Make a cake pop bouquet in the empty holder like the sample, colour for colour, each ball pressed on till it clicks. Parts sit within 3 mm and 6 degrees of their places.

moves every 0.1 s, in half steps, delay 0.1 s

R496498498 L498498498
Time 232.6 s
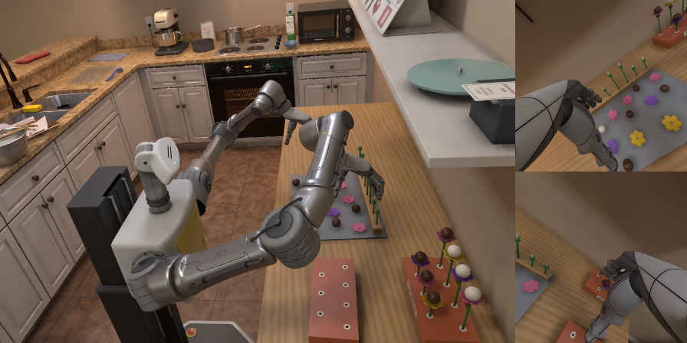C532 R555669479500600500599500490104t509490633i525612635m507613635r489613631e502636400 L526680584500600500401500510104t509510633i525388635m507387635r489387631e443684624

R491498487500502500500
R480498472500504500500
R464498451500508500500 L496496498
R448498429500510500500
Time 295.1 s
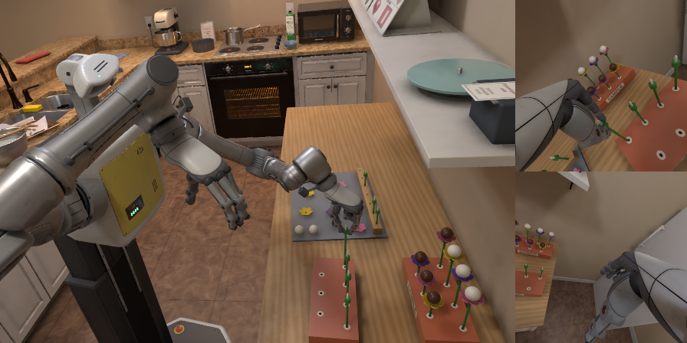C532 R470606393500600500581500441104t509490633i525612635m507613635r489613631e406569334 L546693465498600499409499541003t516464634i517438635m507452568r489453560e485678548

hold
L498498500
L500498498498500500500
hold
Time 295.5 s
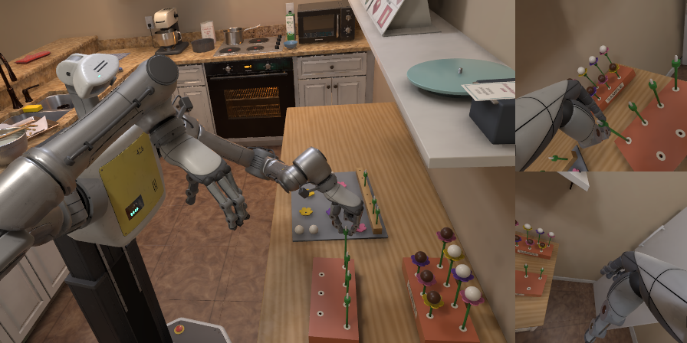C532 R470606393500600500581500441104t509490633i525612635m507613635r489613631e406569334 L546693464499600498409500541003t516464634i517438635m507452568r489453560e485678548

L498498500
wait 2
L496498502
L496500504
L498504504
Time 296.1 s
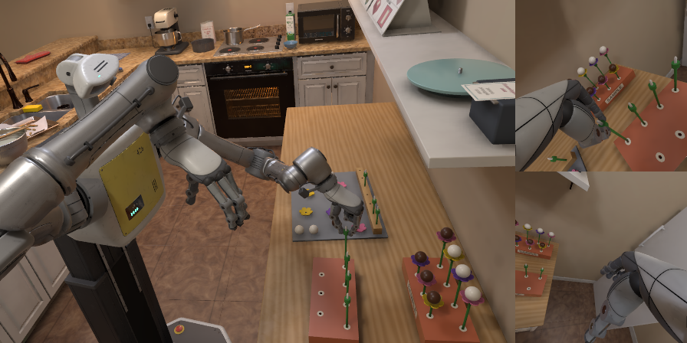C532 R470606393500600500581500441104t509490633i525612635m507613635r489613631e406569334 L546693464499600498409500541003t516464634i517438635m507452568r489453560e485678548

L498508502
hold
hold
hold
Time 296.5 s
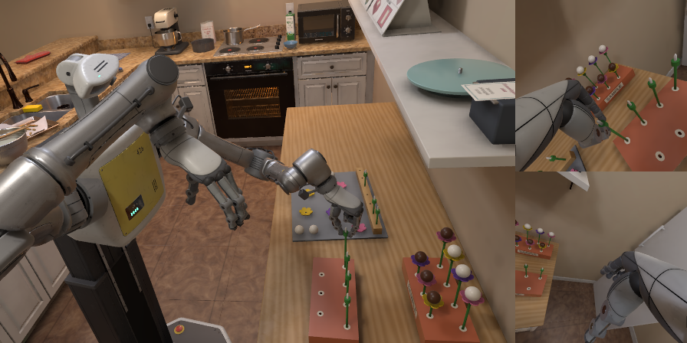C532 R470606393500600500581500441104t509490633i525612635m507613635r489613631e406569334 L546694464499600498409500541003t516464634i517438635m507452568r489453560e484679548

L498510502
L498520502
L498526502
L498526500
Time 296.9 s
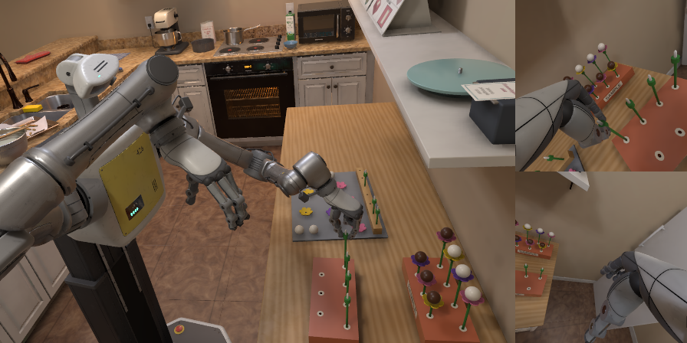C532 R470606393500600500581500441104t509490633i525612635m507613635r489613631e406569334 L546698465499600498409500541003t516464634i517438635m507452568r489453560e483681548

L498522500
L498516502
L498508502
L498502502
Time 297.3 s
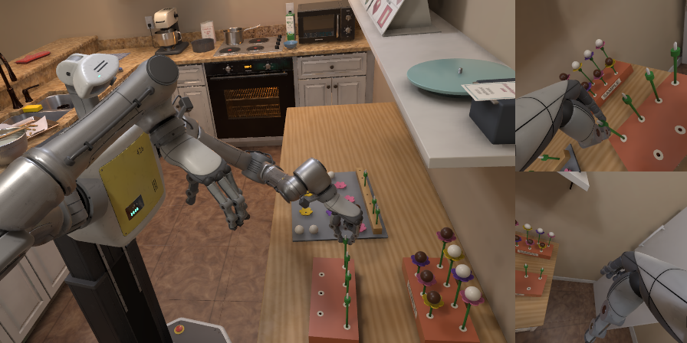C532 R470606393500600500581500441104t509490633i525612635m507613635r489613631e406569334 L546702464499600498409500541003t516464634i517438635m507452568r489453560e481682548

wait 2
Lt501492498i501508497
L500496502t500499500i500501500
Lt500501500i500499500
L498494500
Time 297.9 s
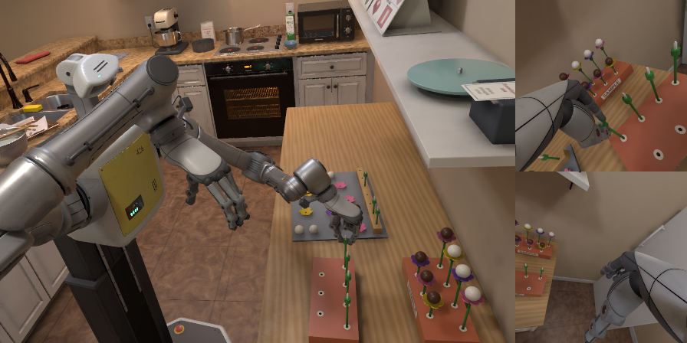C532 R470606393500600500581500441104t509490633i525612635m507613635r489613631e406569334 L546702465499600498409500541005t516466634i517436636m507452568r489453560e482682548

L498480500t500501500
L498462502t500501500i500499500e518480498
L498452504t499505500i499495500m500500501e522474498
L501454506t499509500i499488500m500501505r500502505
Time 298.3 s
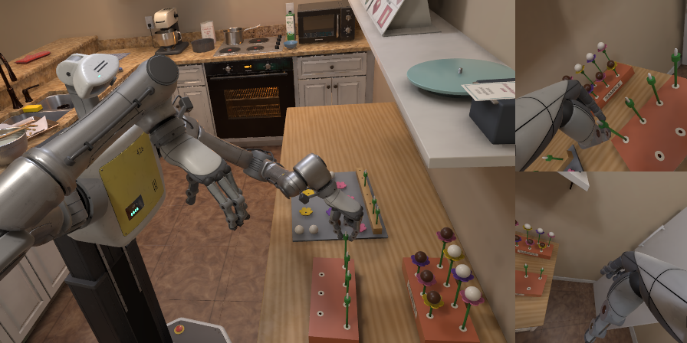C532 R470606393500600500581500441104t509490633i525612635m507613635r489613631e406569334 L546695465499600498409500541008t516468634i517435636m507452568r489453560e484679549

L514468521t498511500i499487500
L529486541t498511500i500488500m500501508r500501506
L541502560t499506500r500501506
L550516573m500500506r500501505
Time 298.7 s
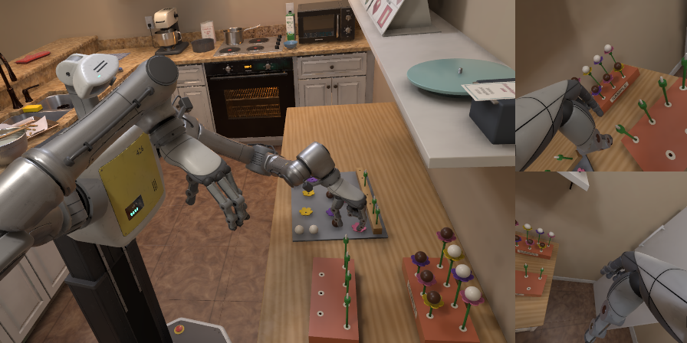C532 R470606393500600500581500441104t509490633i525612635m507613635r489613631e406569334 L552692472499600498409500541027t514480634i516420636m507453576r489455567e485676553

L557522581500500500500t500499500r500501504
L559526583t500499500
L559530583500494500500
L559530583500488498500
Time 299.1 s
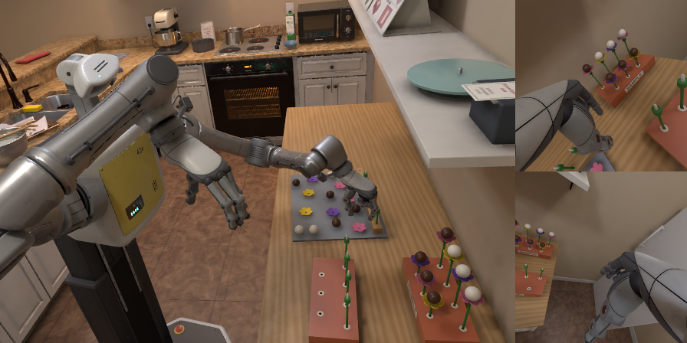C532 R470606393500600500581500441104t509490633i525612635m507613635r489613631e406569334 L564698490498600498408499540027t514480634i516419636m507453580r489456571e483673562

L561528586502480498500
L559528583502472498500
L557530579504468496500
L552528573504468496500
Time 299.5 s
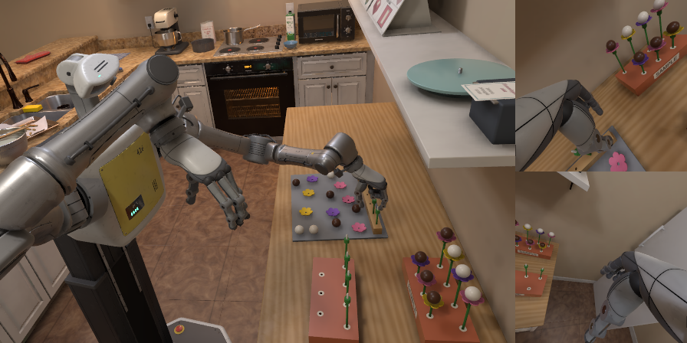C532 R470606393500600500581500441104t509490633i525612635m507613635r489613631e406569334 L578704508499600499403499523027t514480634i516419636m507453580r489456571e482673565

L541520558502474498500
L527512538502480498500
L513504517
hold
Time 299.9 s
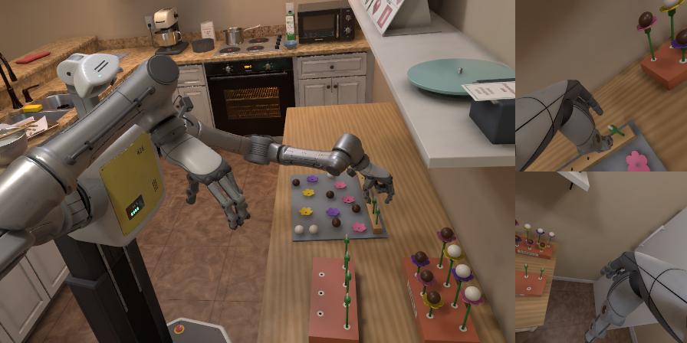C532 R470606393500600500581500441104t509490633i525612635m507613635r489613631e406569334 L584708518499600500400499508027t514480634i516419636m507453580r489456571e483673563

hold
L496498500
hold
hold
L496512498t501497500i500504500
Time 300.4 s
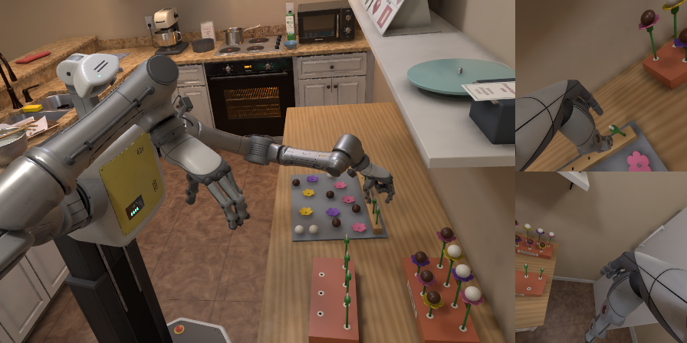C532 R470606393500600500581500441104t509490633i525612635m507613635r489613631e406569334 L584708518500600500400500508027t514480634i516419636m507453580r489456571e483673563

L496526496t501496500i500506499
L496532498t501496500
L496534500t501496500i500505500
L496532500
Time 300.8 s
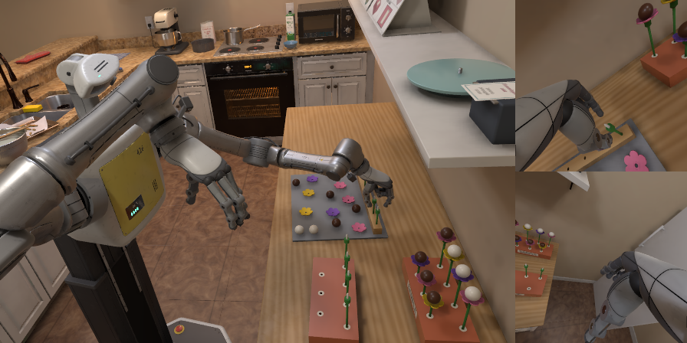C532 R470606393500600500581500441104t509490633i525612635m507613635r489613631e406569334 L584714517500600500400500508021t514476634i517424635m507453580r489456571e481675562

L498526500t501497500i500503500e499506494
L498512500t501497500i500505500e502500496
L498502500t501497500i500505500
Lt501497500
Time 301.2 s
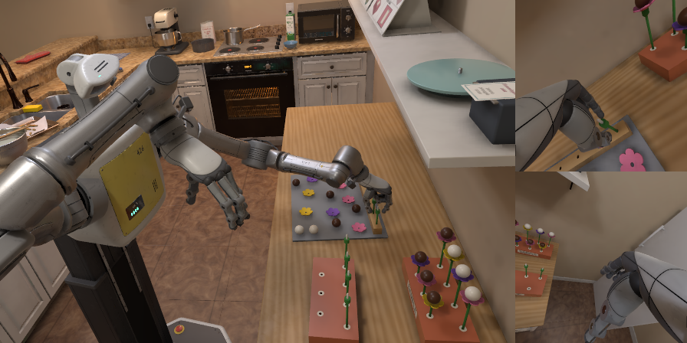C532 R470606393500600500581500441104t509490633i525612635m507613635r489613631e406569334 L584719517500600500400500508015t515472634i517429635m507453580r489456571e481676562

Lt500497500i500505500
Lt500497500i500505500
Lt500497500i500505500
Lt501496500i501505500
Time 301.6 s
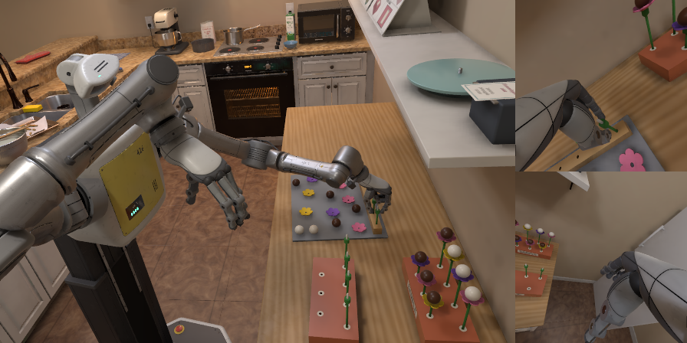C532 R470606393500600500581500441104t509490633i525612635m507613635r489613631e406569334 L584719517500600500400500508008t515469634i517435636m507453580r489456571e481676562

Li501505500
Lt500499500
Lt500495499i501507498r500500499
Lt501488496i502512495m500500497r500500497
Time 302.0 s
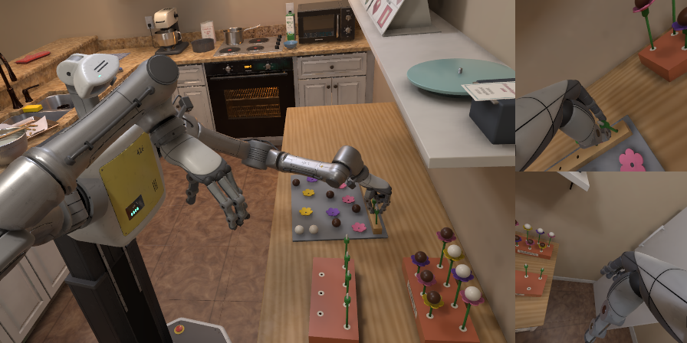C532 R470606393500600500581500441104t509490633i525612635m507613635r489613631e406569334 L584719517500600500400500508006t516468634i517438636m507453580r489456571e481676562

Lt502482494i503516493
Lt501483495i502515494m500500496r500500497
Lt501483495i502516494m500500497r500500497
L498494500t501483495m500500497r500500497
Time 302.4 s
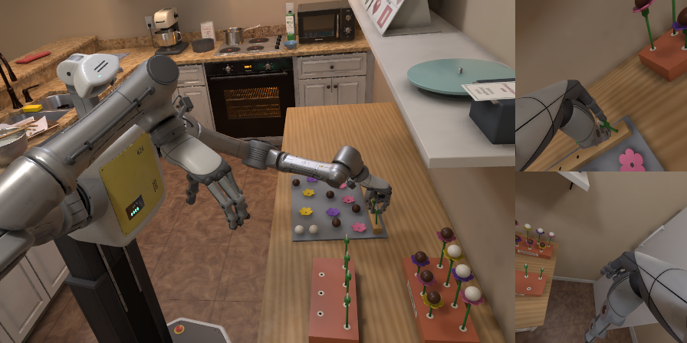C532 R470606393500600500581500441104t509490633i525612635m507613635r489613631e406569334 L584719517500600500400500508003t516466634i517439635m507453576r489456568e481676562

L498482500t502483495m500500497r500500497
L498466500t502484495m500500497r500499497
L498456500t501484495m500500497r500499497
L496454500t501484495m500500497r500499497
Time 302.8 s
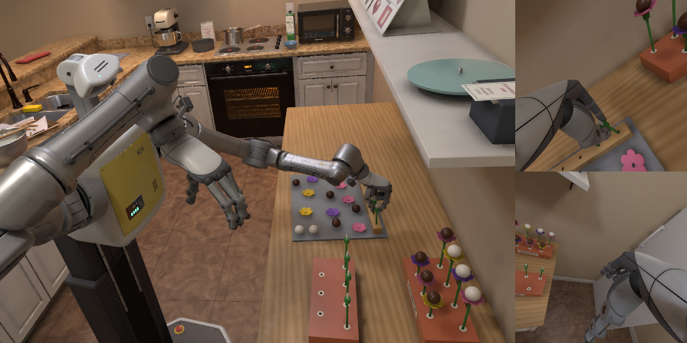C532 R470606393500600500581500441104t509490633i525612635m507613635r489613631e406569334 L584714517500600500400500508003t516465634i517439635m507453572r489456564e482674563

L487456491t501484495m500500497
L476460478500502500500t501484495m500499497r500499498
L459464462500504500500t501484495
L446468451500506500500t501484495r500499499
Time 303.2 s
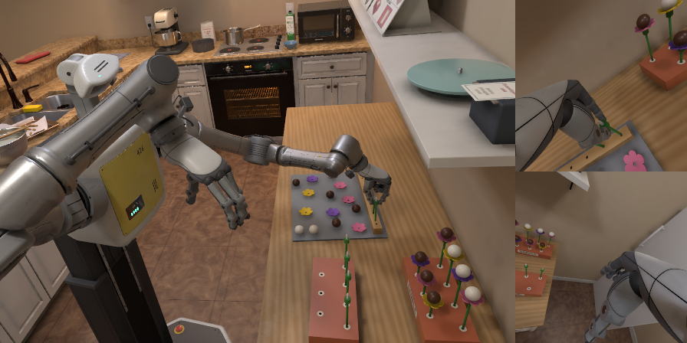C532 R470606393500600500581500441104t509490633i525612635m507613635r489613631e406569334 L581705514500600500400500509004t516465634i517439635m507452569r489454561e482674564

L435472440500508500500t501484495
L430474432500510502500t501484495
L424474425500512502500t501484495e499510486
L420476423500512502500t501484495e502510482
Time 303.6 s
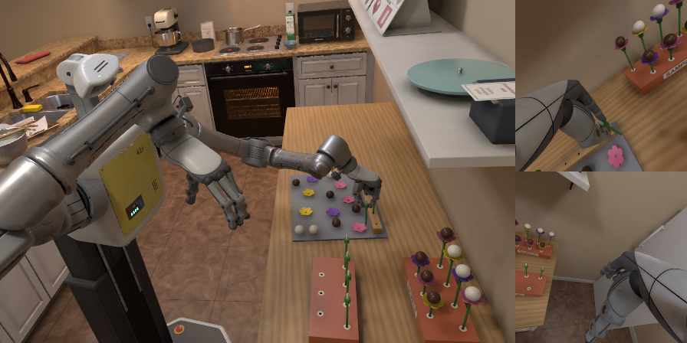C532 R470606393500600500581500441104t509490633i525612635m507613635r489613631e406569334 L567700500501600500401501516004t516465634i517439635m507452568r489454560e480677562

L418476423500512502500t501484495e502512474
L419476421500512502500t501484495e505514468
L419476421500514502500t501484495
L419476421500514502500t501484495
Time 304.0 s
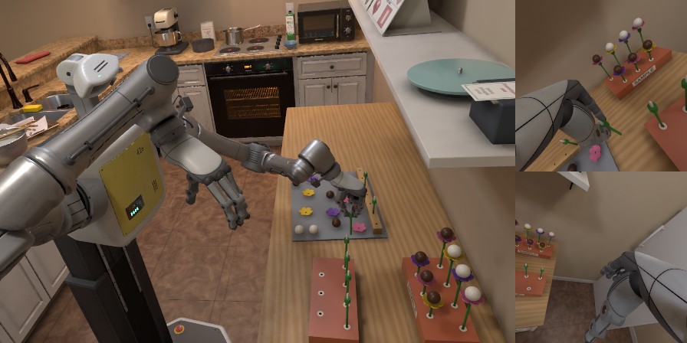C532 R470606393500600500581500441104t509490633i525612635m507613635r489613631e406569334 L551695483501600500403501524004t516465634i517439635m507452568r489454560e481680557

L419474421500514500500t501484495
L419476421500514502500t501484495
L421480419500514502500t501484495
L423484417500512502500t501484495
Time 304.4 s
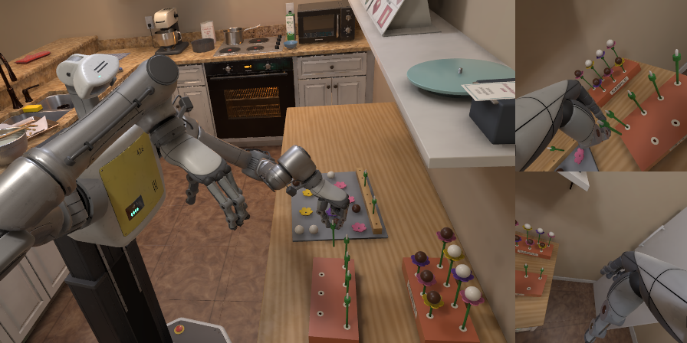C532 R470606393500600500581500441104t509490633i525612635m507613635r489613631e406569334 L536690468501600500405501533004t516465634i517439635m507452568r489454560e482682549

L431494412500512502500t501484495
L442506405500512500500t501484495e506504428
L458526402500512500500t501484495
L474540403498512500500t501484495
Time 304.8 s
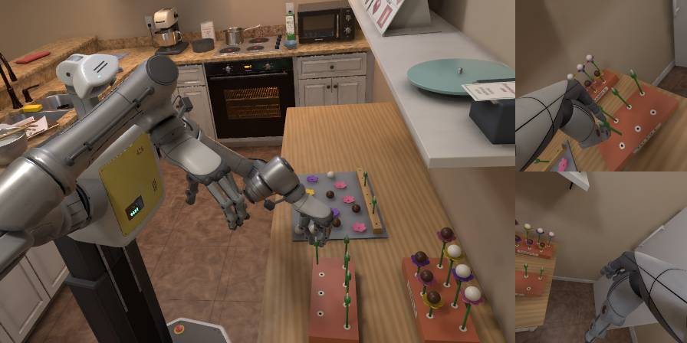C532 R470606393500600500581500441104t509490633i525612635m507613635r489613631e406569334 L522689449501600501409500541004t516465634i517439635m507452568r489454560e484684534

L490550409498510502500t501484495
L501554420498508500500t501484495
L505548440498506500500t501484495
L505534462498504500500t501484495
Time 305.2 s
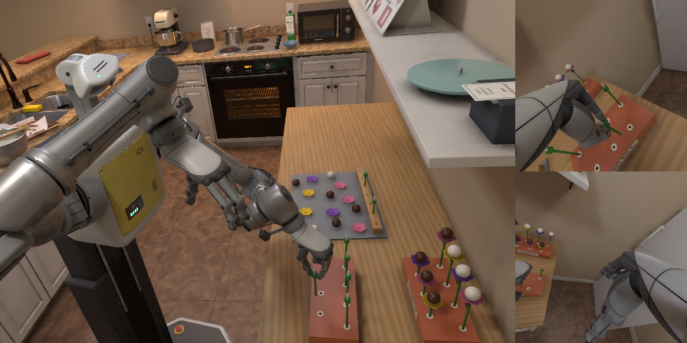C532 R470606392500600500581500441104t509490633i525612635m507613635r489613631e406569334 L519701427500600501412500548004t516465634i517439635m507452568r489454560e482685519

L504516482t501484495
Lt501484495
Lt501484495
L500498504t501484495
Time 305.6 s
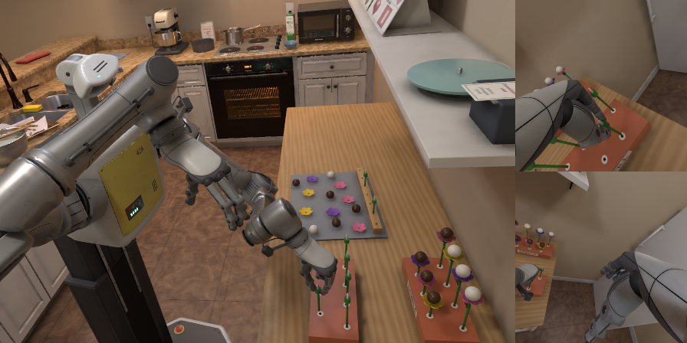C532 R470606393500600500581500441104t509490633i525612635m507613635r489613631e406569334 L520704423500600500413500549004t516465634i517439635m507452568r489454560e481686517

Lt501484495
Lt501484495
L500498504t501484495
Lt501484495
Lt501484495
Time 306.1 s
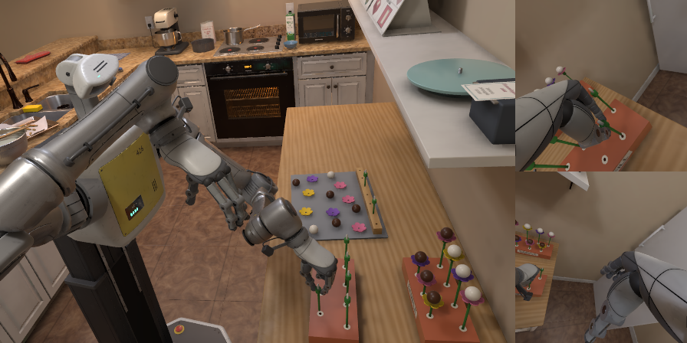C532 R470606393500600500581500441104t509490633i525612635m507613635r489613631e406569334 L520704423500600500413500549004t516465634i517439635m507452568r489454560e481686517

L500498502t501484495
Lt501484495
Lt501484495
L500502502t501484495
L502508504502500500500t501484495
L502512504t501484495
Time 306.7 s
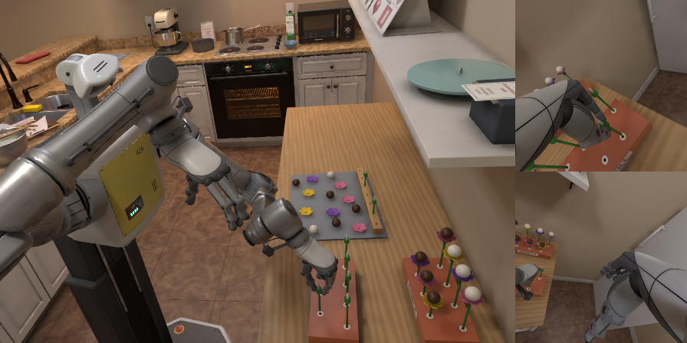C532 R470606393500600500581500441104t509490633i525612635m507613635r489613631e406569334 L521705423500600501413500549004t516465634i517439635m507452568r489454560e481686517

L502512502502500500500t501484495
L502510502t501484495
Lt501484495
Lt501484495
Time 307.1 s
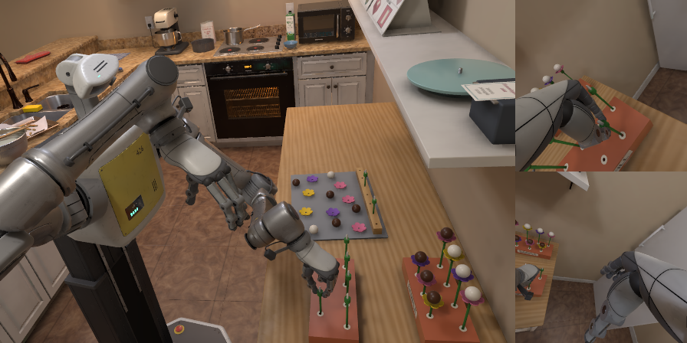C532 R470606392500600500581500441104t509490633i525612635m507613635r489613631e406569334 L521708423500600502413499549004t516465634i517439635m507452568r489454560e481686517

Lt501484495
Lt501484495
Lt501484495
L498498504t501484495
L496502504t501484495
L496506502t501484495e504498502
L498508502t501484495
Lt501484495
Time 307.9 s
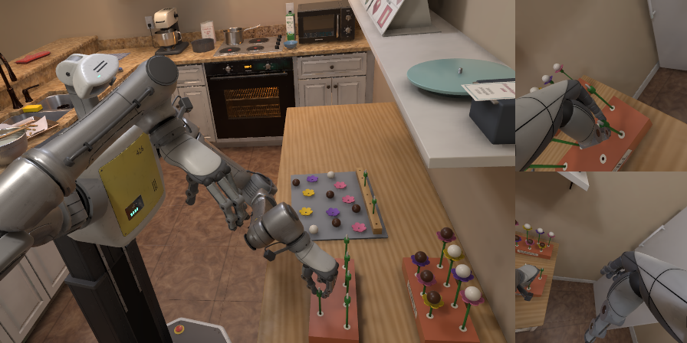C532 R470606393500600500581500441104t509490633i525612635m507613635r489613631e406569334 L521709423500600502413499549004t516465634i517439635m507452568r489454560e481686518

Lt501484495
Lt501484495
Lt501484495
L500504502t501484495
L500514502t501484495
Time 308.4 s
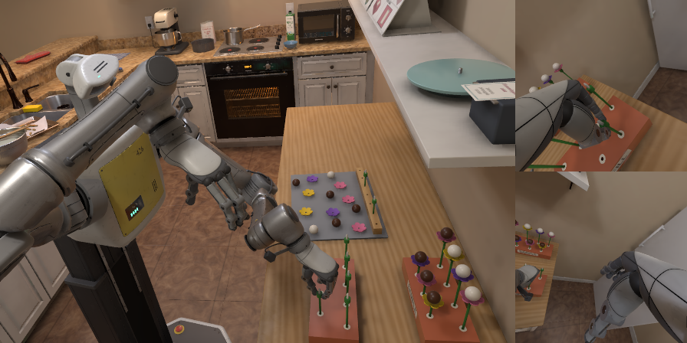C532 R470606393500600500581500441104t509490633i525612635m507613635r489613631e406569334 L521709423500600502413499549004t516465634i517439635m507452568r489454560e481686518

L498522504t501484495
L498526504t501484495
L498524502t501484495
L498520502t501484495
